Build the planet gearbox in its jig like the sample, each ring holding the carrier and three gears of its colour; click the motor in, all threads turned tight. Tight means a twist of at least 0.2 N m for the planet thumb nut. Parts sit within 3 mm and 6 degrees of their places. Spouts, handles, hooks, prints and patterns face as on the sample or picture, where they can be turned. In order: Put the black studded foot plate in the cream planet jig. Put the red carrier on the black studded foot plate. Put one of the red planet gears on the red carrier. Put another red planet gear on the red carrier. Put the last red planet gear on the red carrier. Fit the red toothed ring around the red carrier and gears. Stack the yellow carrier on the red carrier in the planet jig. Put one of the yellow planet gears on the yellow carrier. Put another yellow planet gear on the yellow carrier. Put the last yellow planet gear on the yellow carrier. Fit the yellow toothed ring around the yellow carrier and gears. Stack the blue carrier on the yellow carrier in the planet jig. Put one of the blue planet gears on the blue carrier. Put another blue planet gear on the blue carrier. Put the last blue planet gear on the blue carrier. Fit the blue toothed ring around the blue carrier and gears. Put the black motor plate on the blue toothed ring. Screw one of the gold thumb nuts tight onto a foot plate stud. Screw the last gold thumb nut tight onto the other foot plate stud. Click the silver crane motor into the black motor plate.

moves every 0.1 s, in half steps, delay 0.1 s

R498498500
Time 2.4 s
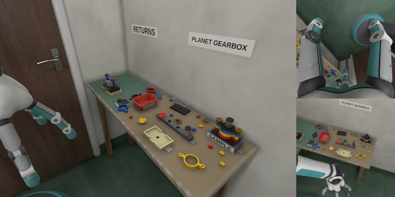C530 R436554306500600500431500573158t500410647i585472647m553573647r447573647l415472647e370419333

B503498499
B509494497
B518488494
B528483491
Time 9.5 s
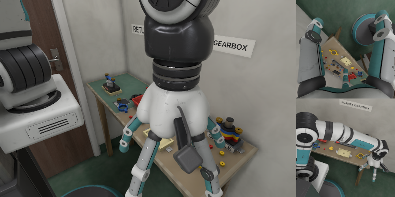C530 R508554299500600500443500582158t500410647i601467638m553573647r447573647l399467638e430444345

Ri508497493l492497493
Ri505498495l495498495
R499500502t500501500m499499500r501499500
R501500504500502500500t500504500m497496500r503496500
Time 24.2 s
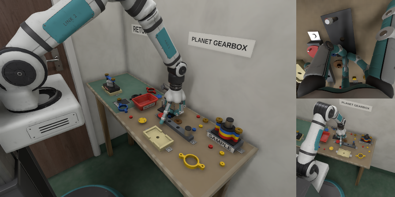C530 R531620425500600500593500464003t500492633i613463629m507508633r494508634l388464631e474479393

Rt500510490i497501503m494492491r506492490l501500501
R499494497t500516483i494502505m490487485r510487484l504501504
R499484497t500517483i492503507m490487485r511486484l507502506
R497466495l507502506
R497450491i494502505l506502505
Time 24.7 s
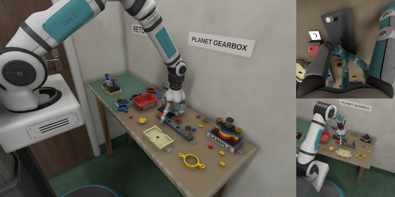C530 R531619425500600499593500464001t500493632i608465634m506507632r494507632l392465633e474478393

R492442479500502500500i494502505l505502504
R487442462500504500500i494502504l504502503
R481454443502506501500
R476468431502508501500
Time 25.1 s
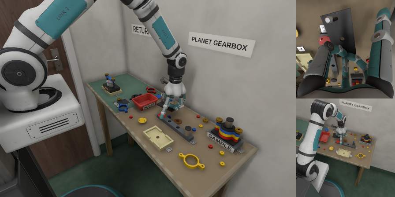C530 R529608421500600500593499463001t500493632i601467639m506507632r495507632l398467639e469470388

R474484424500508500500i502499498l502500501
R473494420499506502500l503501502
R473498420499506502500
R473498420500508500500l503501502
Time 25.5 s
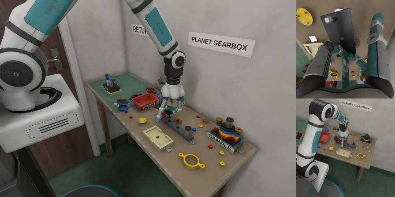C530 R525604408500600500591500459001t500493632i595469643m506507632r495507632l401468640e465463380

R472498419500508500500
R472500419500508500500
R473506420500508500500
R475516422500506500500
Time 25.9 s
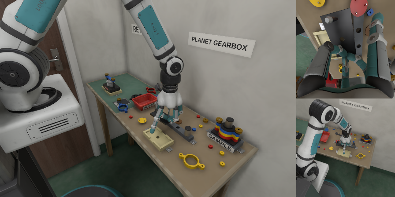C530 R518604389500600501588500453001t500493632i595469643m506507632r495507632l404469642e462458372

R475530433497506501500
R479538447497506501500
R488530467500504500500
R492518479
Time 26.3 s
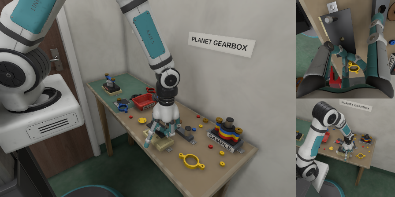C530 R514610375500600500586500449001t500493632i595469643m506507632r495507632l404469642e464459366

hold
hold
R500498500
hold
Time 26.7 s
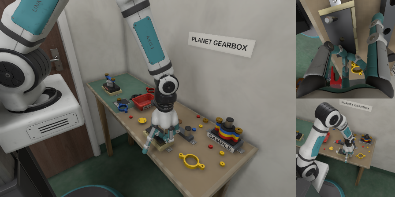C530 R513613372500600500586500448001t500493632i595469643m506507632r495507632l404469642e466460365

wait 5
R498500499
R500504500
R500508500
R500510500
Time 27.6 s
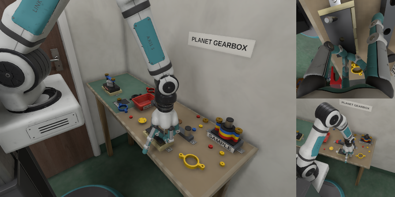C530 R513613372500600500586500448001t500493632i595469643m506507632r495507632l404469642e466461365

R498510499
R496508499
R499508497
R499508497
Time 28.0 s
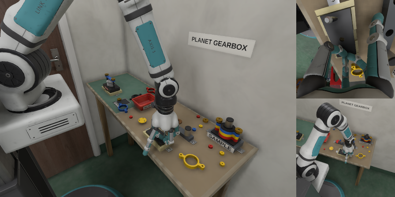C530 R513616372500600500586500448001t500493632i595469643m506507632r495507632l404469642e468462365

R498506499
R498502499
hold
hold
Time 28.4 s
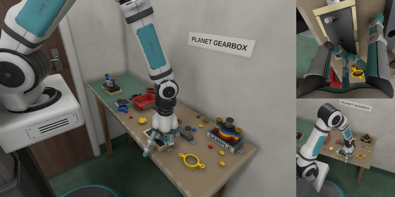C530 R513617372500600500586500448001t500493632i595469643m506507632r495507632l404469642e469463365

Rt500509493i503499498m494493494r506493493
Rt500499500i501500500m500499500r500499500
Rm500501500r500501500
Rm501501500r500501500
Rt500500499r500501499
R498498499t500499499m501501499r499501499l499500499
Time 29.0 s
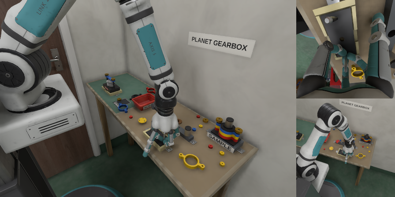C530 R513617372500600500586500448004t500491632i595469643m507508633r494508633l404469642e469463365

Rt500494499i504499497m503504499r497504499l496499497
Rt500489500i510497493m505508500r495508500l490497493
Rt500489501i513496491m505508501r495508500l489496492
Rt500494501i512496490m503505501l489496492
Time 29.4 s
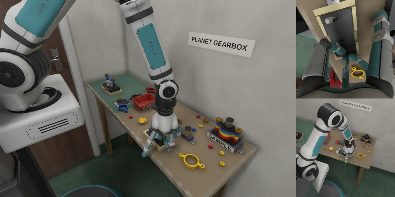C530 R513617372500600500586500448014t500485631i598468641m510512632r491512632l400468640e469463365

Ri506498495l492497493
R498496499t500499500i504499497m501502500r499502500
R498490499t500495500i504499497m502504500r497504500l497499497
R498480499t500492500i504499496m504507500r495506500l497499497
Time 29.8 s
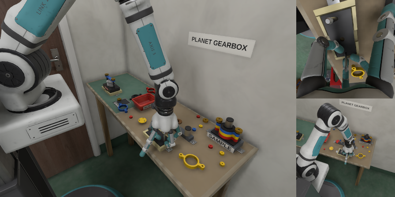C530 R513617372500600500586500448027t500479632i608465633m513517633r488517632l390464632e469463365

R500456500500498500500t500490500i504498496m506508500r494508500l497499497
R501436504500492500500
R500426519500478500500l497499497
R498428537500460500500
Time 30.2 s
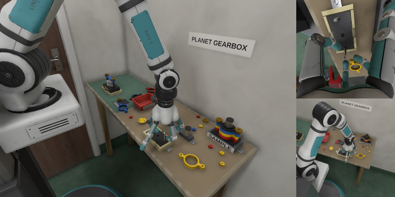C530 R513607373500600500588500452046t500469632i611464631m518525632r482525632l389464631e463458365

R501446561500438500500
R503470581500422500500
R503488595500414500500i501500499
R503498602502412501500
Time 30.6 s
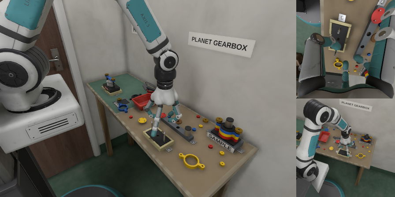C530 R513598385500600500600500491048t500468632i612463630m519526633r481526632l389464631e455453369

R503510602502412501500
R501524599500414500500
R502544585500420500500i502499498
R501554568502430501500
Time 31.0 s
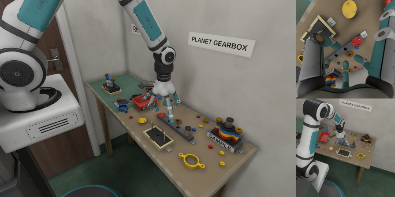C530 R514601409500600499581500559048t500468632i611464631m519526633r481526632l389464631e457457379

R501544542502450501500
R501526523502472501500i501500499
R499512508503488499500
hold
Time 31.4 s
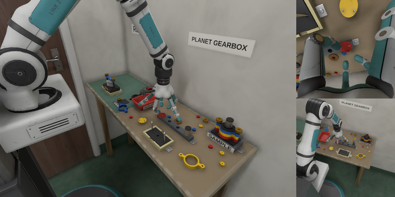C530 R514609418499600499558501581048t500468632i613463629m519526633r481526632l389464631e463464387

hold
hold
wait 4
R499500497
R499506497
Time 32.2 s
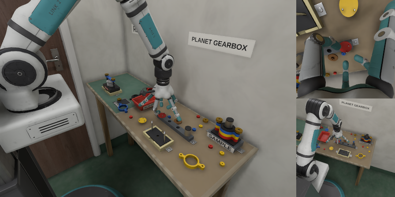C530 R515610418500600500557500582048t500468632i611464631m519526633r481526632l389464631e463465387

R499514497
R499526496
R499532496
R501526498
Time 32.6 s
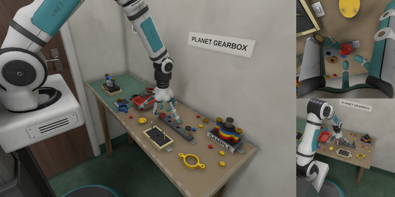C530 R514614418500600500557500582048t500468632i611464631m519526633r481526632l389464631e465466388

R499516497t500501500m499499500r501499500
R499508497t500505500m497496500r503496500
R499506497t500508500m495493500r505493500
Rt500510500m493491500r506491500
